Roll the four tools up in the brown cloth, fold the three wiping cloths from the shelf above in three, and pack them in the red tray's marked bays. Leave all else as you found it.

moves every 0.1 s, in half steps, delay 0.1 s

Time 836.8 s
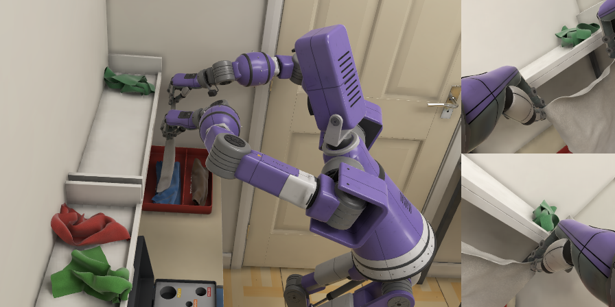C536 R472751661465593515409463518000t516543625i525551626m505545625r490543555e583714673 L473752611466592521591537482000t515461625i525453625m503455625r490457556e515703522

R512510501 L514508502
R508506500 L508506500
R504504499
hold
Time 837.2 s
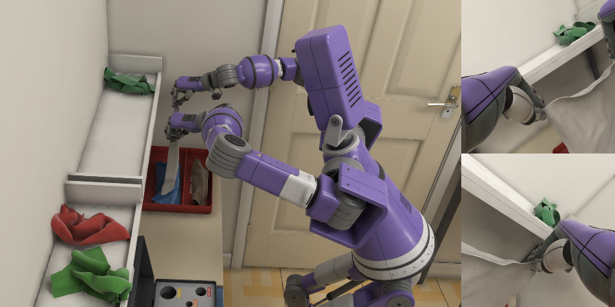C536 R475753661465592515409462518000t516543625i525551626m505545625r490543555e585716674 L476754612466592521591538483000t515461625i525453625m503455625r490457556e516703523

hold
hold
hold
hold
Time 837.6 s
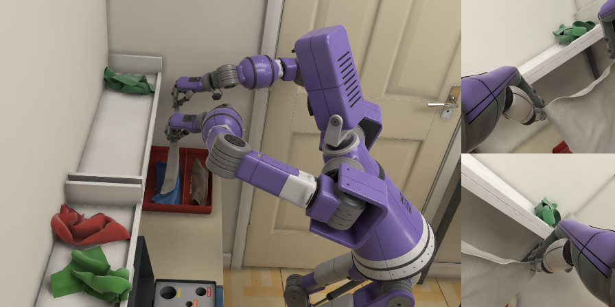C536 R475753661465592515409463518000t516543625i525551626m505545625r490543555e586716674 L476754612466592521591537483000t515461625i525453625m503455625r490457556e516703523

hold
hold
hold
L502500500
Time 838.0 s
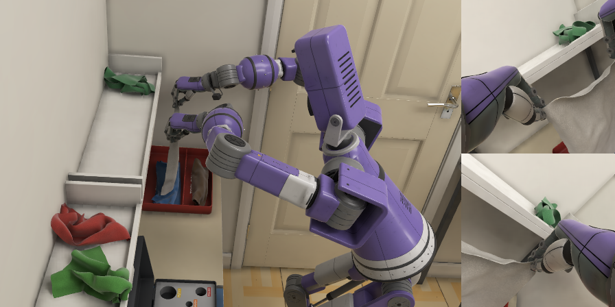C536 R475753661465592515409463518000t516543625i525551626m505545625r490543555e586716674 L476754612466592521591537483000t515461625i525453625m503455625r490457556e516703523

hold
hold
hold
hold
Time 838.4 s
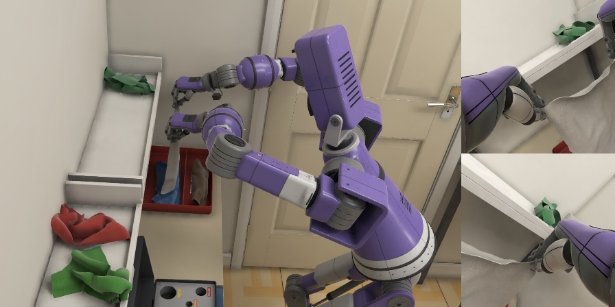C536 R475753661465592515409463518000t516543625i525551626m505545625r490543555e586716674 L476754612466592521591537483000t515461625i525453625m503455625r490457556e516703523

hold
hold
hold
hold
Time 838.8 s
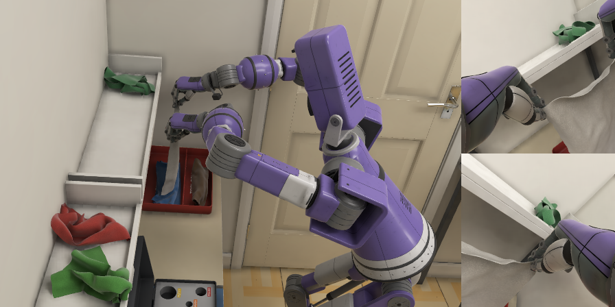C536 R475753661465592515409463518000t516543625i525551626m505545625r490543555e586716674 L476754612466592521591537483000t515461625i525453625m503455625r490457556e516703523

hold
hold
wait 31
R502500500 L500500498502500500500
L502500499
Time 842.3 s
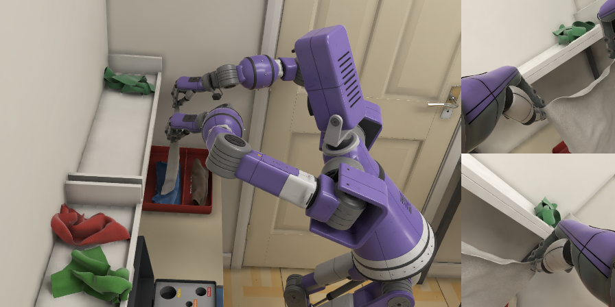C536 R475753661465592515409463518000t516543625i525551626m505545625r490543555e586716674 L476754612466592521591537483000t515461625i525453625m503455625r490457556e516703523

R504500501 L504500499504498499500
R506500501 L504500499507498498500
R506500501500500498500 L504500499509500496500
R506500500 L506500500509502496500
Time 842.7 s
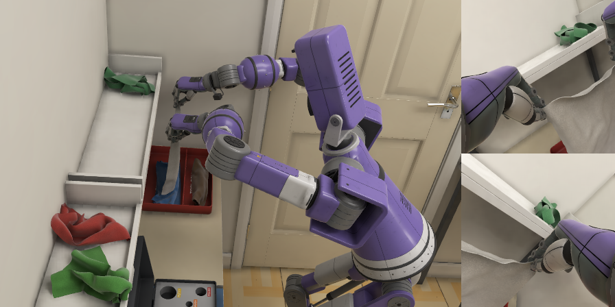C536 R476753662465592515409463518000t516543625i525551626m505545625r490543555e586716674 L477754611467591524592537485000t515461625i525453625m503455625r490457556e515704522

R506500500 L508500500509500496500
R506500500 L507500498511500499500
R506500500 L507500498511500499500
R506498500500500498500 L507500498509500496500
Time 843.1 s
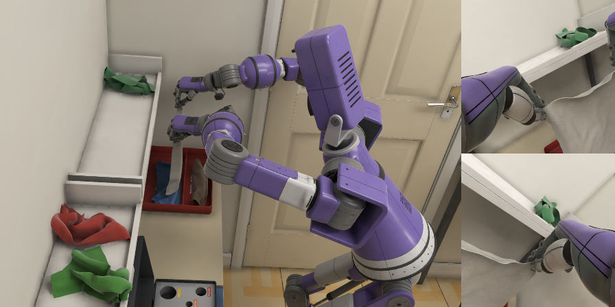C536 R477753662466593515409463517000t516543625i525551626m505545625r490543555e587716675 L478754611469590531592536487000t515461625i525453625m503455625r490457556e514705519

R506498500 L506502500509500496500
R506500500 L506502500509500496500
R508502502 L506502500509500496500
R508500502 L506500500509500498500e499500489
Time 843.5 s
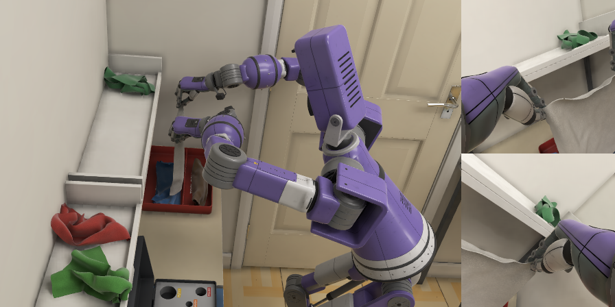C536 R478753661466593515408464517000t516543625i525551626m505545625r490543555e588716675 L479754611471589536593535490000t515461625i525453625m503455625r490457556e514707517

R506500500500500498500 L506500500511500499500
R506500500 L507500498511500499500
R506500500 L507500498509500496500
R506498500 L506500500509500496500
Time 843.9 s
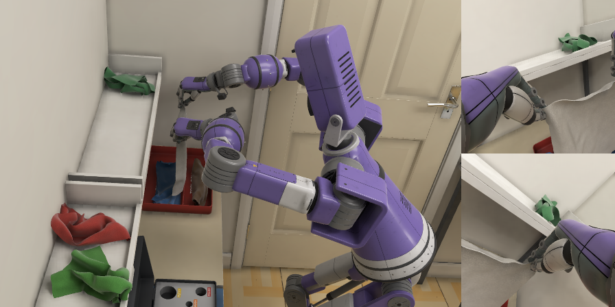C536 R480753662467593516408465517000t516543625i525551626m505545625r490543555e589716675 L481754611472586543594534492000t515461625i525453625m503455625r490457556e513708515

R506498500 L508502500509500496500
R506500501499500498500 L507502498509498496500
R506500501 L505500497509498498500
R504500501 L504500499509500498500
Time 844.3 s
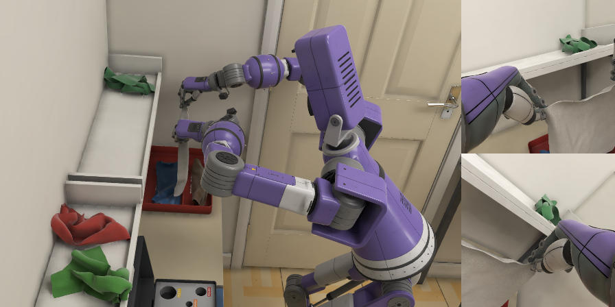C536 R481753662468594515408466518000t516543625i525551626m505545625r490543555e590716675 L482754611474584548595532495000t515461625i525453625m503455625r490457556e512710513

R504500501
L504500501504500499500
R502500500 L502500500
hold
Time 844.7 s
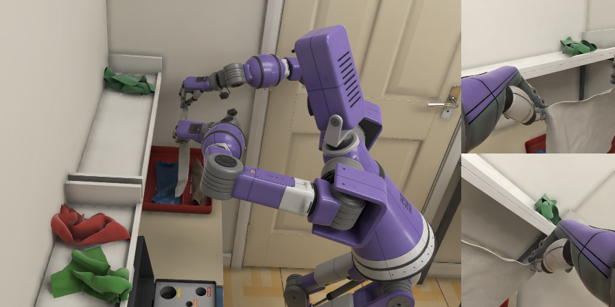C536 R482753662468594515408466518000t516543625i525551626m505545625r490543555e591716676 L483754612475582551595531496000t515461625i525453625m503455625r490457556e512711511

hold
hold
hold
hold
hold
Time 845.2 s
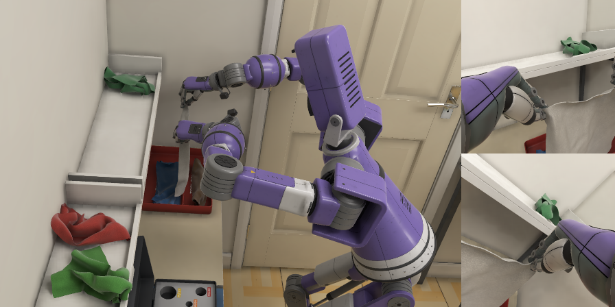C536 R482753662468594515408466518000t516543625i525551626m505545625r490543555e591716676 L483754611475582551595531496000t515461625i525453625m503455625r490457556e512711511

hold
hold
hold
hold
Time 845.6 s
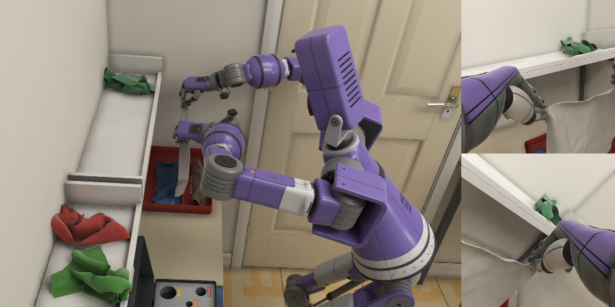C536 R482753662468594515408466518000t516543625i525551626m505545625r490543555e591716676 L483754611475582551595531496000t515461625i525453625m503455625r490457556e512711511

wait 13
R498504500 L498504500
R497508497 L498508500500500502500
R495514497 L496512501
R494516499 L494514500499502504500
R492520500501500502500 L492516500501502504500e500506502
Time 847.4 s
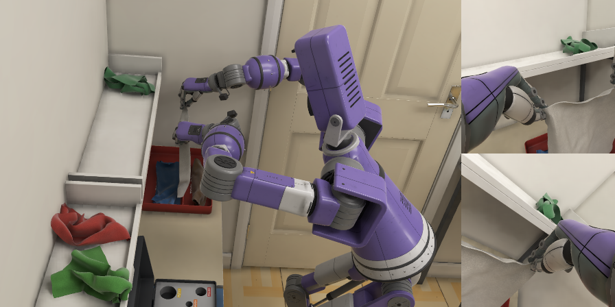C536 R481754661468594515408466517000t516543625i525551626m505545625r490543555e590717676 L483756611474582551595532496000t515461625i525453625m503455625r490457556e512712512

R488520499 L490518499501500504500
R486518498501500504500 L487518501501500504500
R484516498e486500497 L485516500501500504500
R484514498501500504500e490496498 L484516500500500506500
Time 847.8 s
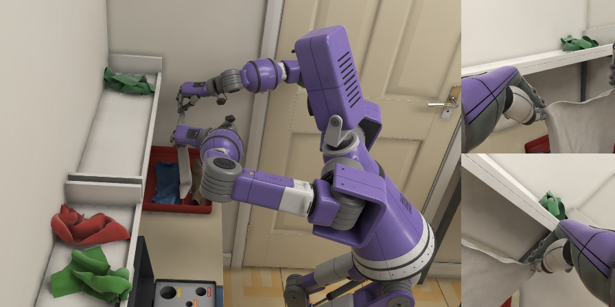C536 R479758661467593516408464517000t516543625i525551626m505545625r490543555e589718675 L481759612472581551594535495000t515461625i525453625m503455625r490457556e512714512

R484514498500500506500 L484514500500500506500
R485514500500500506500 L485516500499500504500
R485514500501500504500 L484514500501500504500
R484514500501500504500 L484514500500500506500
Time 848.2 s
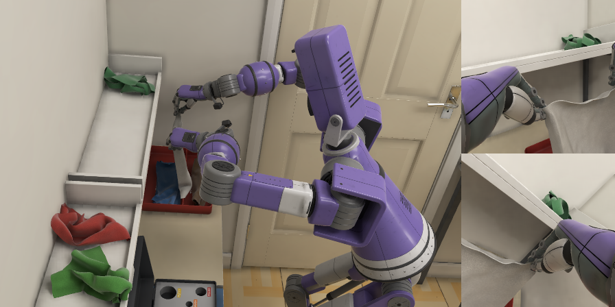C536 R476761661463592516410461517000t516543625i525551626m505545625r490543555e586718675 L477762612469580551592538495000t515461625i525453625m503455625r490457556e512716512

R484514498501500504500 L482514497500500506500
R484514500500500506500 L484514500501500504500
R484514500500500506500 L484514500501500504500
R484514500501500504500 L484512500500500506500
